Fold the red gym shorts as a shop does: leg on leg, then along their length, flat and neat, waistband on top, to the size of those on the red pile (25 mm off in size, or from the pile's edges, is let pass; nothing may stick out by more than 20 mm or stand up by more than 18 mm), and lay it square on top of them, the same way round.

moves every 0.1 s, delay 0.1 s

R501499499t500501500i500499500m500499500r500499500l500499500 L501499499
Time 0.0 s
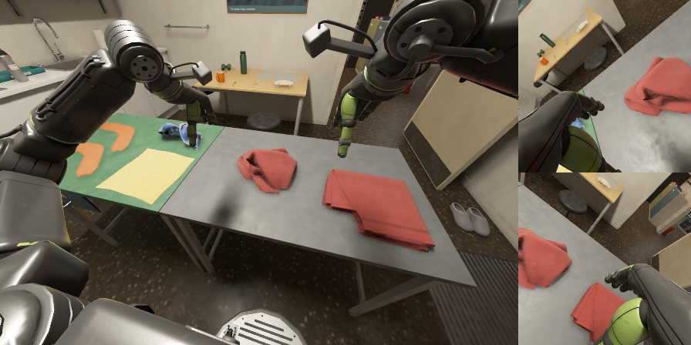C545 R544552322500600499527501596096t515488623i521606624m504606625r487607622l472604602e603522264 L461565349500600499473499404096t515512623i521394624m504394625r487393622l472396602e394554299 E515544

R499503502t500504501i500498501
R495509508500499500500t500509502i500495501m500497500r500496500l500498501
R491516517500497500500t500502501i500498501m500497500r500497500
R488523524501497500500i500498500m500499500r500499500l500501500
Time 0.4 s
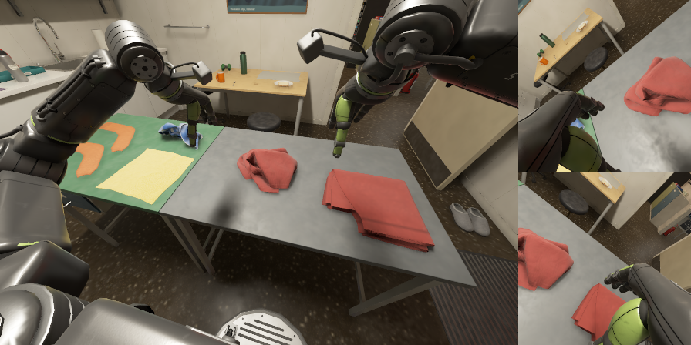C545 R542555325500600499526501597094t515494624i521602625m504604625r488604622l472603603e602523265 L462565350500600499473499404096t515512623i521394624m504394625r487393622l472396602e394554300 E515544

R485527527501497500500t500502500i500498500r500497500l500497502
R485528527500496500500t500512502i500494501m500498500r500494500l500495503
R486528527501495501500t500505500i500496500m500495500r500495500l500497501
R486528526501496501500t500502499i500496500m500494500r500495500l500496502
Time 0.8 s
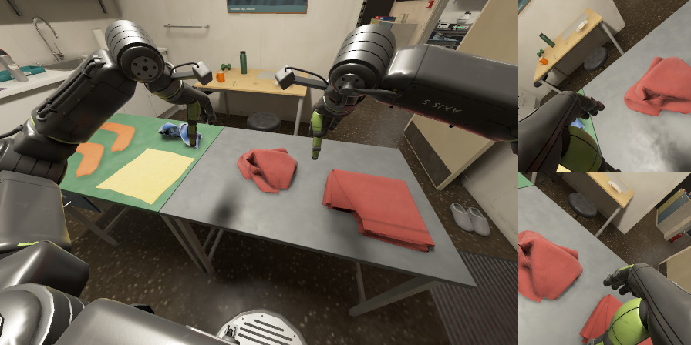C545 R536567337501600499520501598086t515499626i521598626m504603625r488599622l472599605e596529273 L462565349500600499473499404096t515512623i521394624m504394625r487393622l472396602e394554299 E515544

R486529525501496500500t500499499i500497500m500495500r500495500l500496502 L501498498
R487530525501495500500t500502500i500496500m500494500r500495500l500496502
R488532523501495501500t500505500i500496500m500495500r500495500l500496502
R490534520501495501500t500504500m500494500r500495500l501496502
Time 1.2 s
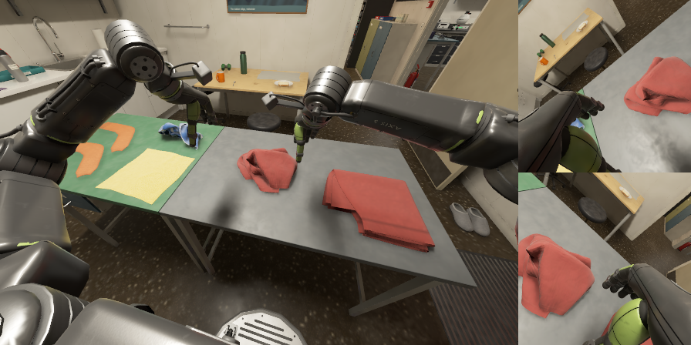C545 R530581349500600499513501599079t515500625i521593626m504595625r488593622l472594607e590537279 L462565349500600499473499404096t515512623i521394624m504394625r487393622l472396602e394554299 E515544

R491535518501495500500t500503500i500497500m500495500r500495500l500496501
R491537517501495500500t500504500i500496500m500495500r500495500l500496501
R492538515501496500500m500495500r500495500l500496500
R494538513501496500500t500503500i500496500m500495500r500495500l500499499
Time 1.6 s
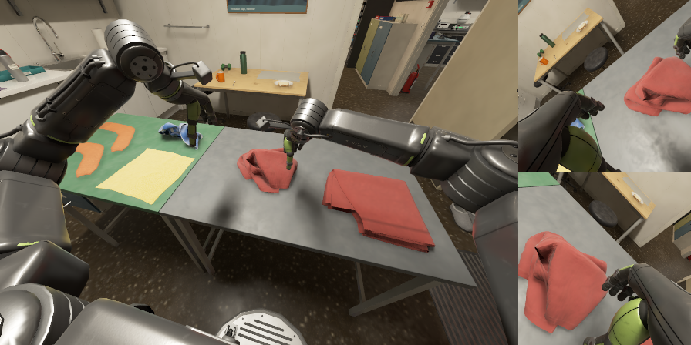C545 R525598358500600500506500600068t515505625i521589626m504589625r488587622l473586610e584546284 L462565349500600499473499404096t515512623i521394624m504394625r487393622l472396602e394554299 E515544

R496531509501496501500t500503500i500496500m500495500l499501499
R499521504t500503500m500495500l499503498
R500511500500499500500t500504500i500496500m500497500l499503498
Rt500502500i500499500m500499500l499502498
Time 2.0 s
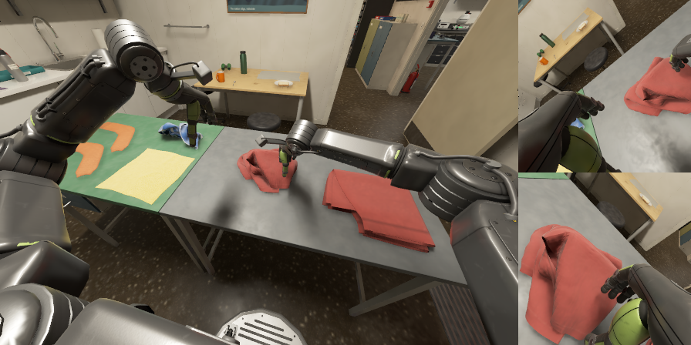C545 R524610362500600500501500600060t515509625i521584626m504583625r488583622l473582611e581554286 L462565349500600499473499404096t515512623i521394624m504394625r487393622l472396602e394554299 E515544

Rt500511499i500494499m500497499
Rt499500500i500500499m500499500
Rt500509499i500495500m500497500
Rt500496500i500502500m500501500
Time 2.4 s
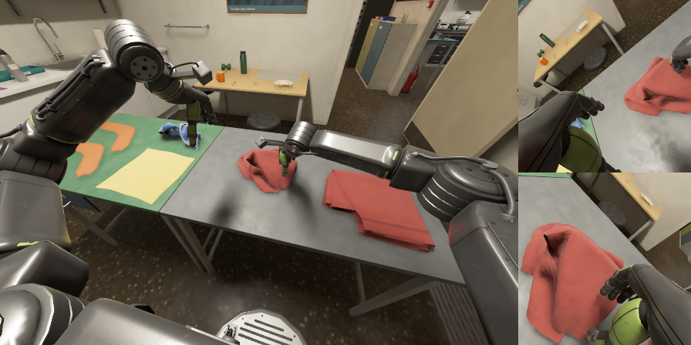C545 R524611362500600500501500600051t515514624i521581625m504581625r488583622l472584609e581555286 L462565349500600499473499404096t515512623i521394624m504394625r487393622l472396602e394554299 E515544

hold
R501498498m500502500
R501497498
hold
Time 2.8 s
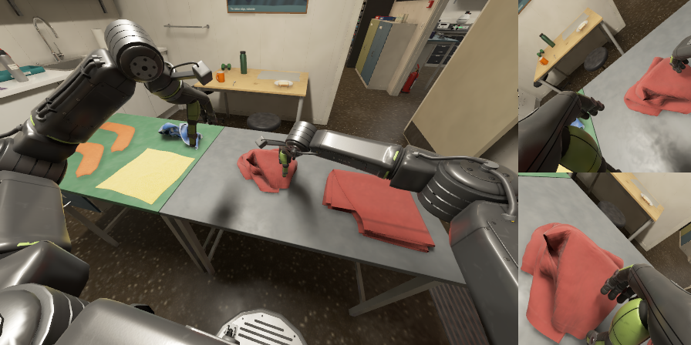C545 R524611361500600500501500600055t515512624i521582625m504581625r488583622l472584609e581555286 L462565349500600499473499404096t515512623i521394624m504394625r487393622l472396602e394554299 E515544

hold
hold
R501505500
R501511502
R501517504
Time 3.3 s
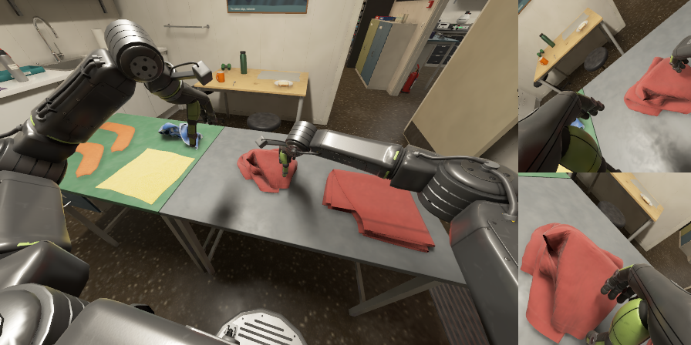C545 R524611362500600500501500600055t515512624i521582625m504582625r488583622l472584609e581555286 L462565349500600499473499404096t515512623i521394624m504394625r487393622l472396602e394554299 E515544

R502521506
R502523506
R502522506
R501516504
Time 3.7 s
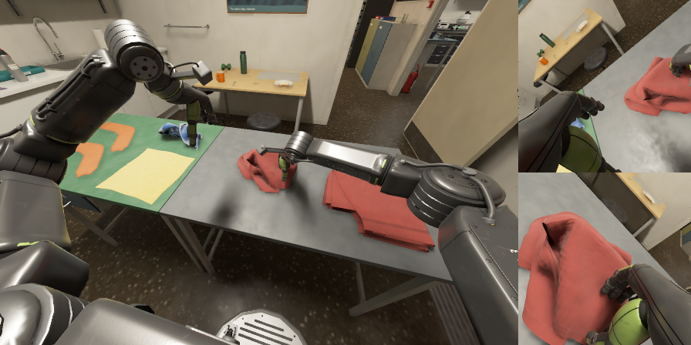C545 R524621364500600500501500600055t515512624i521582625m504582625r488583622l472584609e579560286 L462565349500600499473499404096t515512623i521394624m504394625r487393622l472396602e394554299 E515544

R501510502
R501504500i500500501
hold
hold
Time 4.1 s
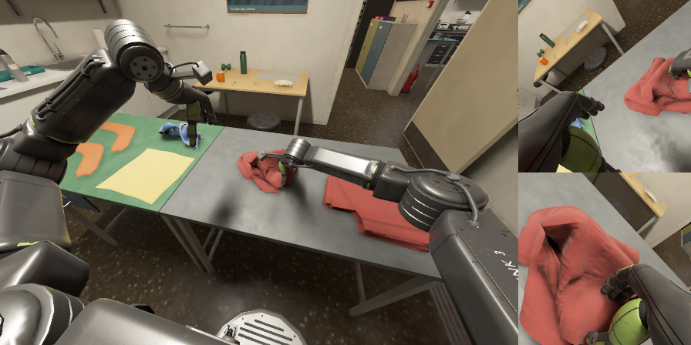C545 R524626366500600500501500600055t515512624i521582625m504582625r488583622l472584609e577563287 L462565349500600499473499404096t515512623i521394624m504394625r487393622l472396602e394554299 E515544

hold
R501501499
R501504499
R501506499
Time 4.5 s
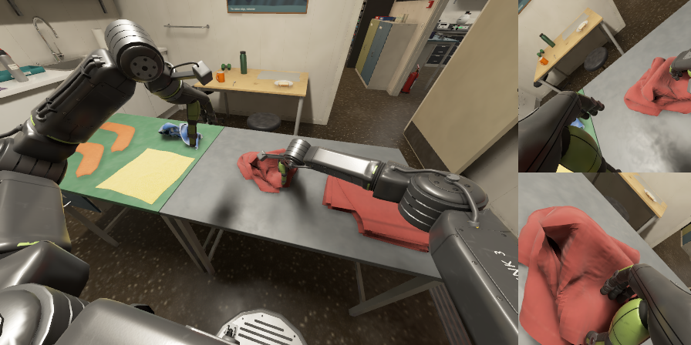C545 R525626366500600500501500600055t515512624i521581626m504582625r488583622l472584609e577563287 L462565349500600499473499404096t515512623i521394624m504394625r487393622l472396602e394554299 E515544

R501506499i501501500m500501501
R500506499
R500506498m499501501
R501507498i500501499
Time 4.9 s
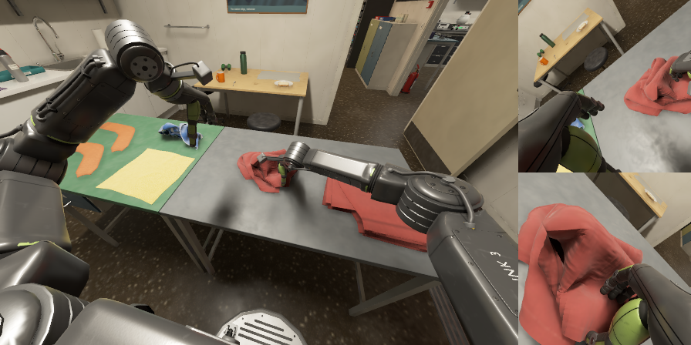C545 R524629366500600500501500600055t515512624i521582626m504582626r488583622l472584609e577565287 L462565349500600499473499404096t515512623i521394624m504394625r487393622l472396602e394554299 E515544

R501508498
R501498499500500500500
R501497498
Rm500501500
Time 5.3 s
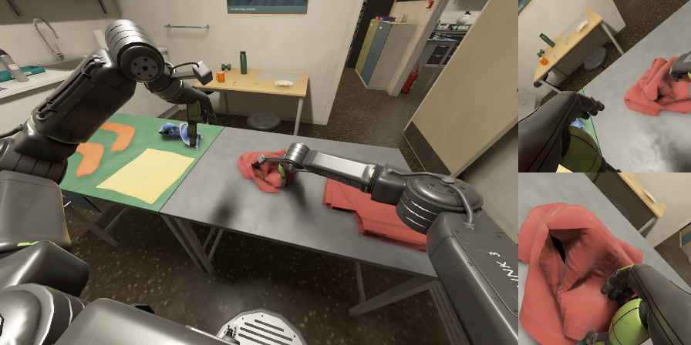C545 R525629367500600501501499600056t515512624i521582625m504582626r488583622l472584609e577565287 L462565349500600499473499404096t515512623i521394624m504394625r487393622l472396602e394554300 E515544

Ri500500501
hold
Ri500499501
hold
hold
hold
Rm501500500
hold
hold
Ri500499499
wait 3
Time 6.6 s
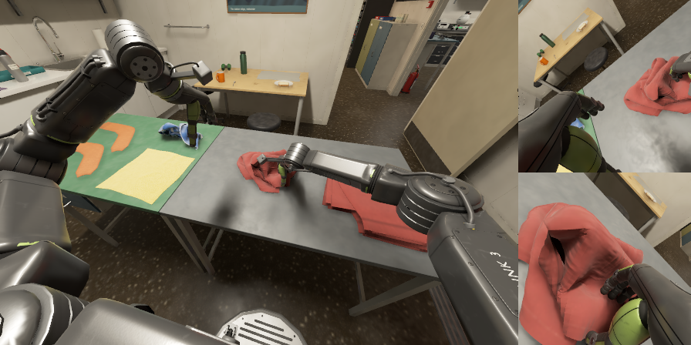C545 R525629366500600501501499600055t515512624i521582625m504582625r488583622l472584609e577565287 L462565349500600499473499404096t515512623i521394624m504394625r487393622l472396602e394554299 E515544

hold
Rm499500499
hold
Ri500500501
hold
Rm500500501
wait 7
Rm501501501
hold
hold
hold
Ri500499499
Rm500500499
R501501499499500500500
hold
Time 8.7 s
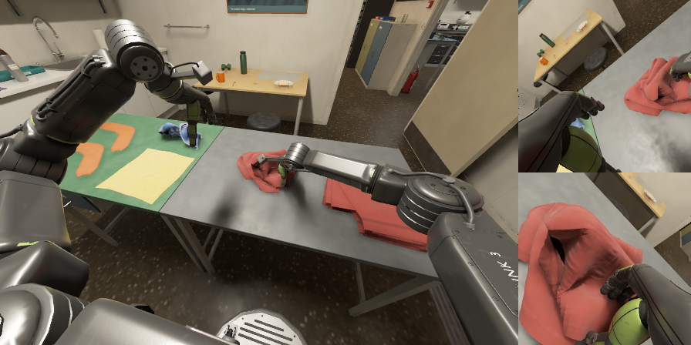C545 R525629366500600501501499600055t515512624i521582625m504582626r488583622l472584609e577565287 L462565349500600499473499404096t515512623i521394624m504394625r487393622l472396602e394554299 E515544

R500502498m500501500
hold
Ri500500501
Rt500502500i500499501r500494500l500494500
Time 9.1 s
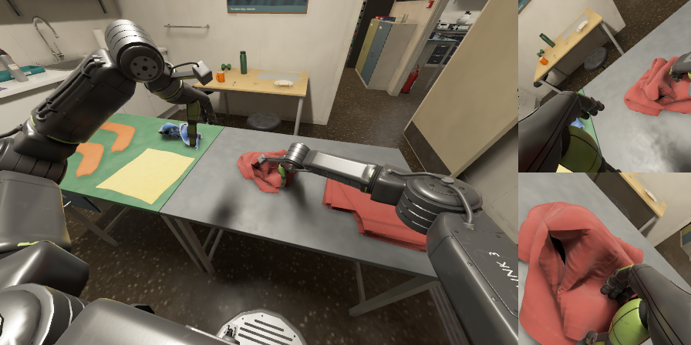C545 R525629366500600501501499600055t515512624i521582625m504582625r488583622l472584609e577565287 L462565349500600499473499404096t515512623i521394624m504394625r487393622l472396602e394554299 E515544

R501502498t501514499i500493500m500497500
Rt502525496i499487499m500494500
Rt502529494i499483498m500491499r500496500l500497500
R500502498i499485498m500491499r500494500l500495500
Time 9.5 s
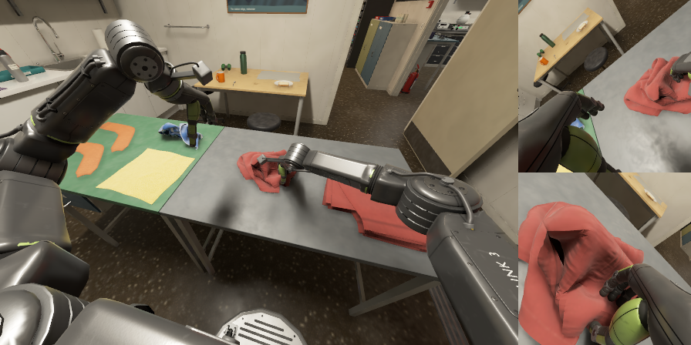C545 R525629366500600501501499600032t516529622i521575625m504577625r488577622l472579609e577565287 L462565349500600499473499404096t515512623i521394624m504394625r487393622l472396602e394554299 E515544

Rt500506499m500493500r500492500l500492500
R500502497t499499501i500494499r500493500l500493500
Rt499493502i501498500m500499500r500497500l500498500
Rt499487503i501504501m500503501r500503500l500503500
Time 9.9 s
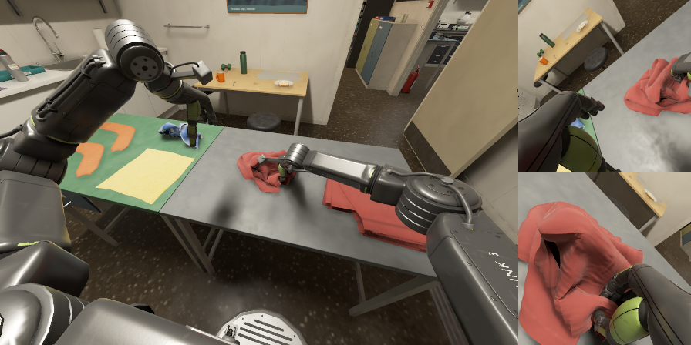C545 R525630366500600501501499600016t517537621i520567624m504569624r488569622l472571609e576565287 L462565349500600499473499404096t515512623i521394624m504394625r487393622l472396602e394554299 E515544

Rt499484503i501506501m500504501r500505500l500506500
R500502498t499487502i500506501m500504501
Ri500506501m500504501
Ri500506501
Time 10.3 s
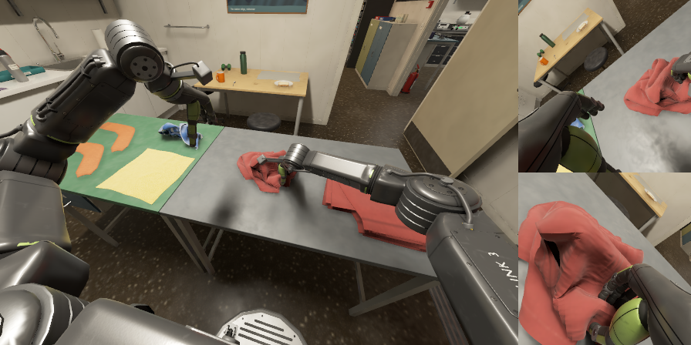C545 R525630366500600501501499600035t515521624i521570625m504572625r488573622l472576609e576565287 L462565349500600499473499404096t515512623i521394624m504394625r487393622l472396602e394554300 E515544

Rm499503501
R501503499t500502500i500502501m500501501r500494500l500494500
Rt501510499i500496500m500498500
R501502498t500502500i501500500m500500501r500496500l501496500
Rt501512498i500494499m500497500r500497500l501497500
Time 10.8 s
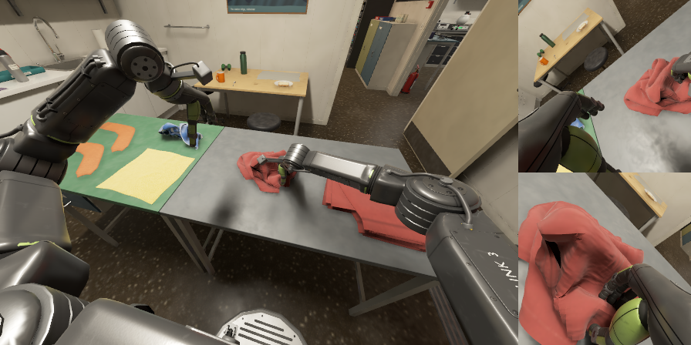C545 R525630367500600501501499600034t515523624i521571625m504572625r488570622l472572609e576565287 L462565349500600499473499404096t515512623i521394624m504394625r487393622l472396602e394554300 E515544

Rt501518495i500490498m500494499r500497500l500497500
Rt503530489i500483495m500491497
Rt503531486i499480494m500490497r500496500l500497500
Rm500491497r500496500l500496500
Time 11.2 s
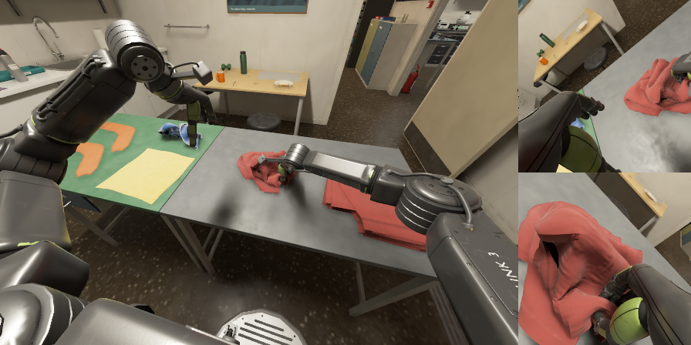C545 R525630366500600501501499600012t517538621i521565624m504567624r488567622l472568609e577565287 L462565349500600499473499404096t515512623i521394624m504394625r487393622l472396602e394554299 E515544

R500502498t502520490i499482494m500492498r500496500l500496500
R500503498t502520490i500481494m500491498r500496500l500496500
Rt503522489i500480493m501490498r500496500l500497500
Rt503523487i500479492m501490497r500496499l500497500
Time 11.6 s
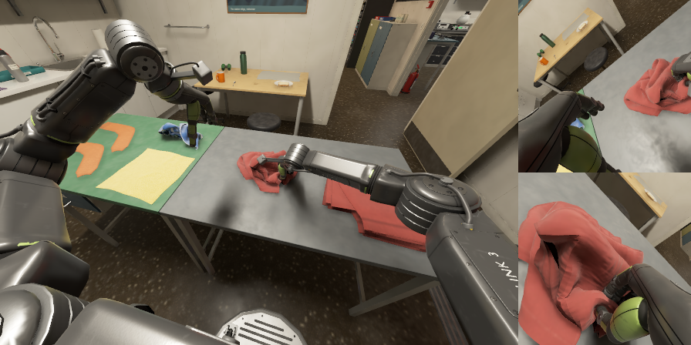C545 R525630367500600501501499600002t517545619i520562624m504563624r487563622l472563609e576565287 L462565349500600499473499404096t515512623i521394624m504394625r487393622l472396602e394554299 E515544

Rt503524486i500478491m501489496r500495499l500496500
Rt503525486i500477491m500489496
hold
R500502497m500489496r500497500
Rt502526485i498477491m500488496r500497500l500499500
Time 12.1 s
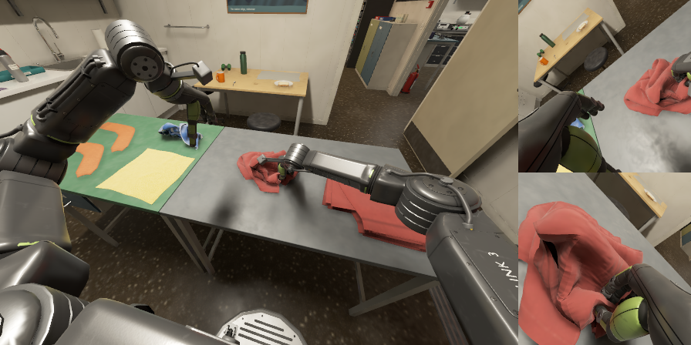C545 R525630367500600501501499600001t518545620i522561625m504562625r487559622l472559609e576565287 L462565349500600499473499404096t515512623i521394624m504394625r487393622l472396602e394554300 E515544

Rr500497500l500498500
Rt502527484i496477490m501488495r500497499
Rt501528484i494477490m501488495r500497499l501498500
Rt501528484
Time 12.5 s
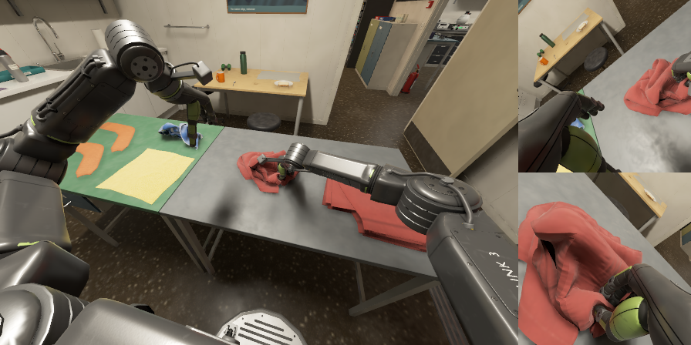C545 R524629367500600501501499600000t518546620i519561625m504559624r487556622l472557609e576565287 L462565349500600499473499404096t515512623i521394624m504394625r487393622l472396602e394554299 E515544

Ri503476490
Ri503475490l500499500
Rt503528483m501489495
Rr500499500
Rt504529483m501489495r500498500
Ri503475489l500499500
R501499499500500500500
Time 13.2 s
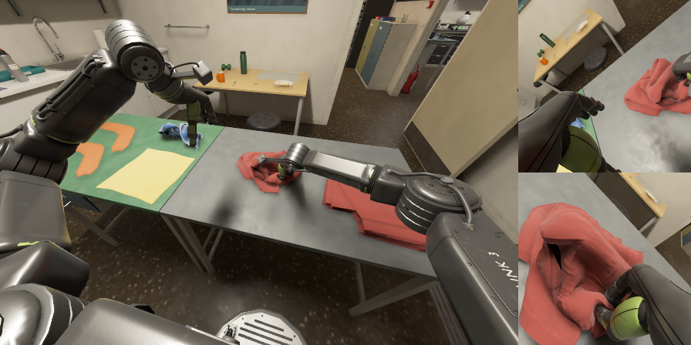C545 R524629366500600501500499600000t517546620i516560625m503559624r487554621l473555609e577565287 L462565349500600499473499404096t515512623i521394624m504394625r487393622l472396602e394554300 E515544

R501495499i502474489m501488495
R500492498499500500500
R500482497t501529482
R501472498m501488495r500499500l500499500
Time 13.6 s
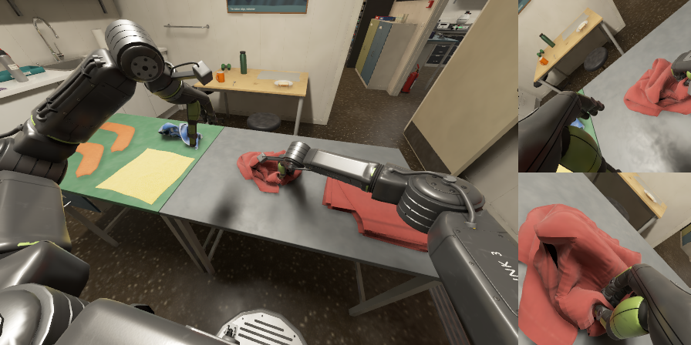C545 R525628366500600500501500600000t519546621i520561626m503558625r487553621l472555609e577564287 L462565349500600499473499404096t515512623i521394624m504394625r487393622l472396602e394554299 E515544

R502467499502500500500i500473488
R501467498503500500500
R502467498505500500500t503530482
R503467498506500500500
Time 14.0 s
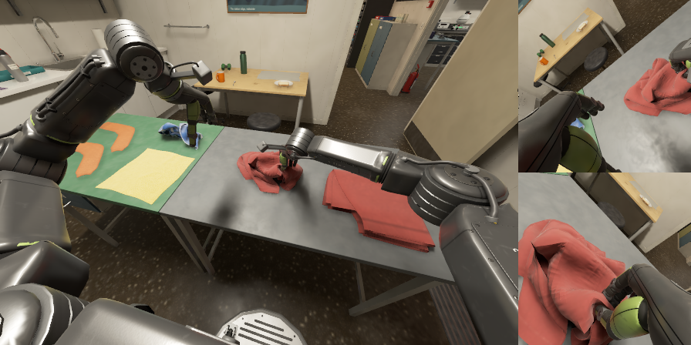C545 R525615366500600503501497600000t518546621i519560626m503557625r487552621l472554609e579557286 L462565349500600499473499404096t515512623i521394624m504394625r487393622l472396602e394554299 E515544

R503467498506500501500
R504467499506500501500
R504467499505500500500r500499500
R504468498505500500500
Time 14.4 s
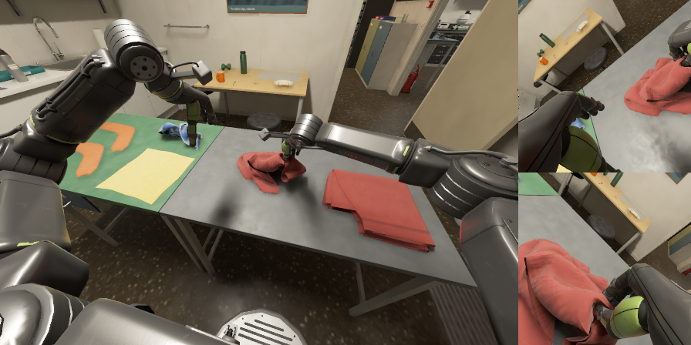C545 R526601366500599512501488599000t518546621i519561626m503557625r487552621l472554609e583550285 L462565349500600499473499404096t515512623i521394624m504394625r487393622l472396602e394554299 E515544

R504468498505500500500
R505468499504500500500
R505468499504500500500
R504468499504500500500
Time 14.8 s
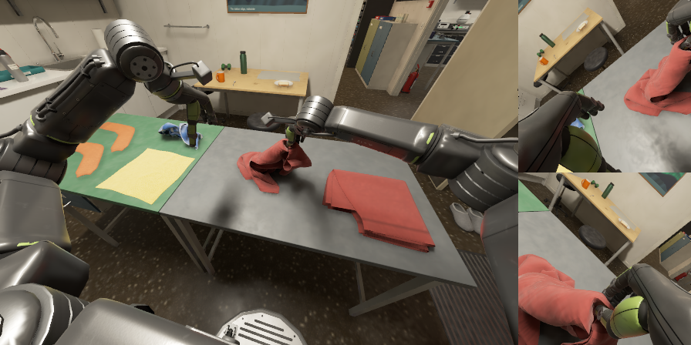C545 R528587367500598519501481598000t518547621i519561626m503557625r487551621l472554609e586544283 L462565349500600499473499404096t515512623i521394624m504394625r487393622l472396602e394554299 E515544

R504467499504500500500
R504468499503500500500l500499500
R504468499503500500500
R505468499504500500500
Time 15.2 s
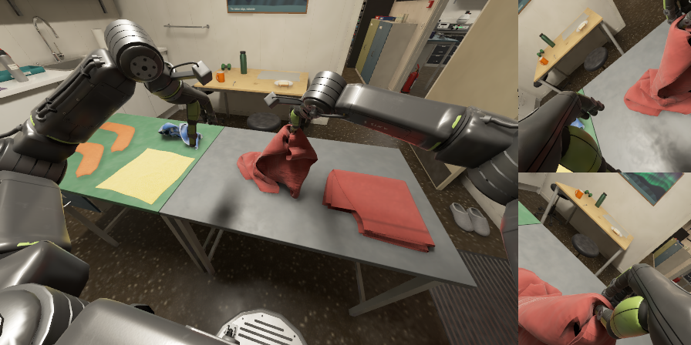C545 R529573367500597524501476597000t518547621i519561626m503557625r487551621l472553609e587538281 L462565349500600499473499404096t515512623i521394624m504394625r487393622l472396602e394554299 E515544

R505468498504500500500
R504467498504500500500
R504467499504500500500
R504468499503500500500
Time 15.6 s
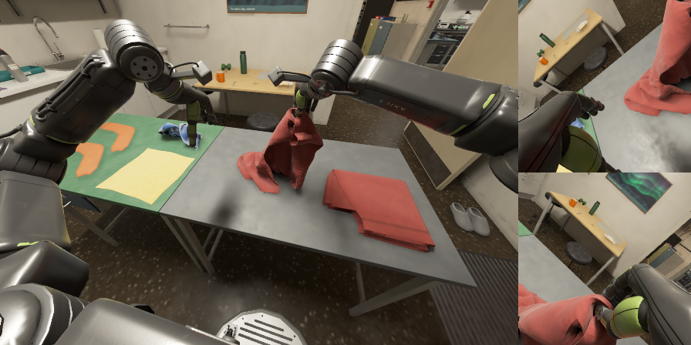C545 R531559367500595530501470595000t518547621i519561626m503557625r487551621l472553609e588532279 L462565349500600499473499404096t515512623i521394624m504394625r487393622l472396602e394554299 E515544

R504475499502500500500m502488494
R503483498502500500500
R502492498
hold
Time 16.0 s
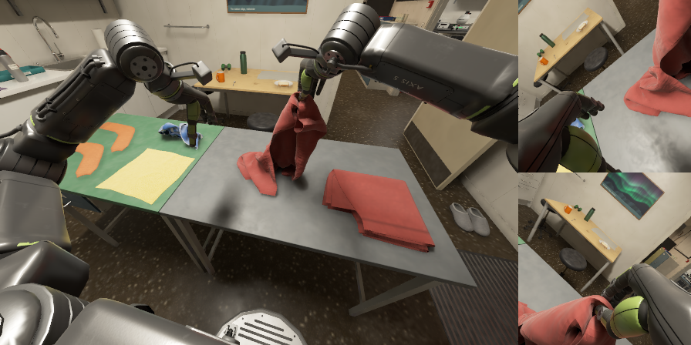C545 R532549368500594533500467594000t518547621i519561626m504557625r487551621l472553609e587528277 L462565349500600499473499404096t515512623i521394624m504394625r487393622l472396602e394554299 E515544

hold
hold
hold
hold
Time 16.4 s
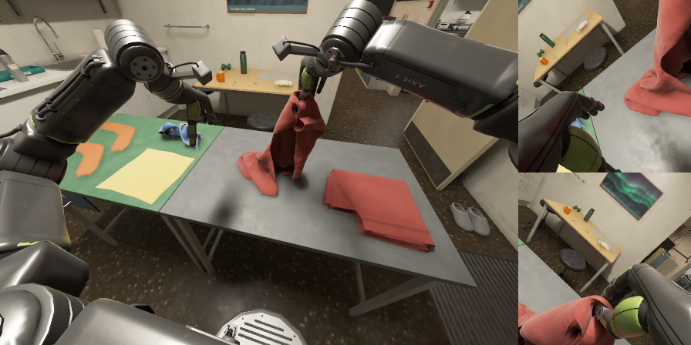C545 R532548368500594533501467594000t518547621i519561626m504557625r487551621l472553609e587527277 L462565349500600499473499404096t515512623i521394624m504394625r487393622l472396602e394554299 E515544

R500499498
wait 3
L504506504500498500500t500498500i500501500r500502500l500501501
L508514510500496500500t500491502i500504501m500503500r500505500l500503502
L513522517500495500500t500494502i500504501m500504500
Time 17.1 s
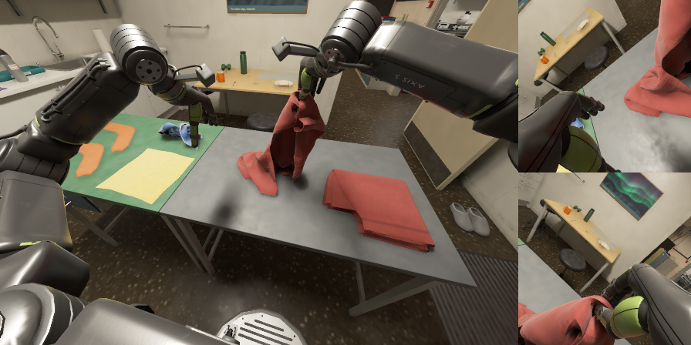C545 R532548368501594533501467594000t518547621i519561626m504557625r487551621l472553609e587528277 L463567351500600499475499403096t515511623i521395625m504394625r488394622l472396603e395555300 E515544

L516528522501493500500t500483504i500510503m500509501r500506500l500505503
L517531523501491500500t500498500i500505500m500504500l500503501
L516531522501491500500t500500499i500504500m500505500r500505500l500503502
L516532521501491500500m500504500r500505500
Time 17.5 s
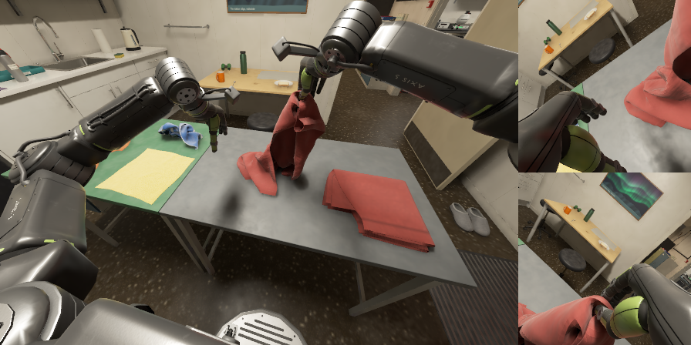C545 R532549368500594533501467594000t518547621i519561626m504557625r487551621l472553609e587528277 L469580361500600499486499401082t515499626i521404627m504401626r488401622l472402605e401559304 E515544

L516533520501490500500t500495499i500502500m500510500r500505500l500505503
L516534519501489500500t500497500i500503500m500505500r500505500l501506503
L515535518501489500500t500492500i500509500m500504500r500505500l501509503e521512510
L514536516501491500500t500497500i500509500m500505500r500505500l500505502
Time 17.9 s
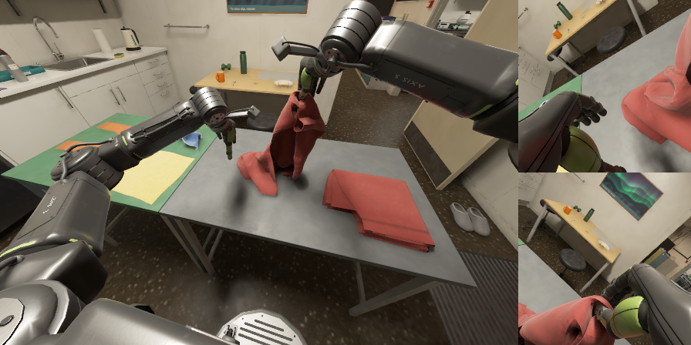C545 R532548367501594533501467594000t518547621i519561626m504557625r487551621l472553609e587527277 L476596370500600500502500400076t515498625i521406626m504409626r488407622l472407608e409566309 E515544

L514536514500492500500t500492500i500509500m500510500r500510500l500507501
L513537512500492500500t500495500i500501500m500502500r500505500l500502500
L512537511501493500500t500482499i500506500m500504499r500505500l500503500
L509528506501494500500t500498500i500503500m500505500r500505500l500504500
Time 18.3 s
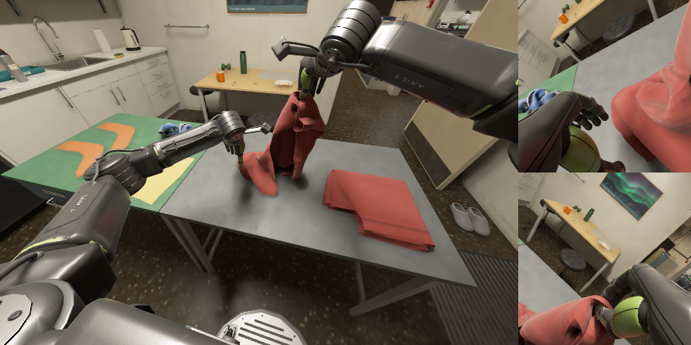C545 R532548367501594533501467594000t518547621i519561626m504557625r487551621l472553609e587527277 L482613377500600499515499401061t515491625i521415626m504415626r488416622l473414609e418572312 E515544

L505517502501496500500t500498500m500505500
L502507500500498500500t500498499i500501499m500501500r500503500
L500501499500499500500t501483497i500508499m500502499
Lt500501500i500501500m500501500
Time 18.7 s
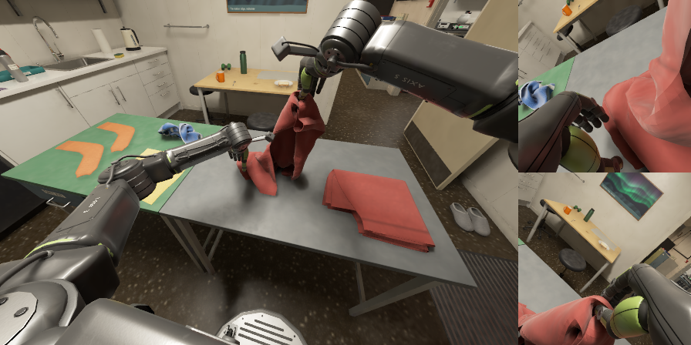C545 R532548367500594533501467594000t518547621i519561626m504557625r487551621l472553609e587527277 L483620378500600500520500402050t515484624i521419625m504419625r488420622l473418610e422577313 E515544

L501498498t499505500i500500501
L501500498t499509501i500498500
L500507498500496500500
L499514498500491500500
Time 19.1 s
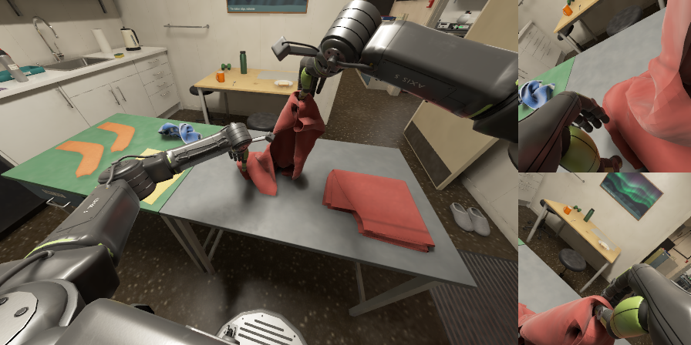C545 R532548367500594533501467594000t518547621i519561626m504557625r487551621l472553609e587527277 L483620378500600500521500402049t515485624i521421626m504420625r488420622l473418610e422577313 E515544

L499517498500490500500e508506501
L500516498500491500500
L500509498501494500500
hold
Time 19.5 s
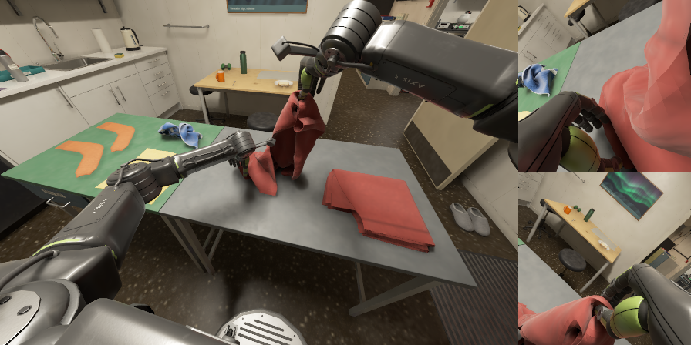C545 R532548367500594533501467594000t518547621i519561626m504557625r487551621l472553609e587527277 L483628377500600500534500406050t515485624i521421625m504420625r488420622l473418610e425580313 E515544

hold
hold
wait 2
L501497499
hold
